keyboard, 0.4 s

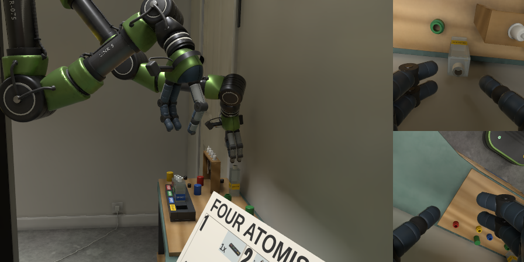R -26 113 752, 0 100 0, -69 0 72, 38, tips 0 -28 145, 12 27 147, -12 27 147. L 130 277 1192, 13 99 3, -16 -1 99, 43, tips 0 31 145, 12 -30 147, -12 -30 147. Base. Camera 1251, 0 16 99, 100 -3 0

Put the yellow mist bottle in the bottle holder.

L> d4 f24 q1 l1 x1
